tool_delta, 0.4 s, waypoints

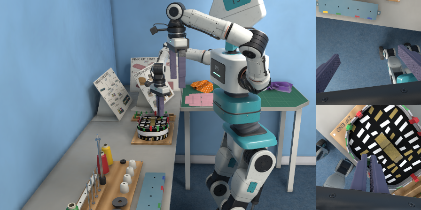R -12 650 1673, 0 100 1, -55 -1 84, 7. L 63 327 1196, 0 100 0, -18 0 98, 128. Base. Camera 790, -1 34 94, 100 4 0

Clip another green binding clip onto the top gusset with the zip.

R525444509501501481493 L500500500500500500500 B500500500
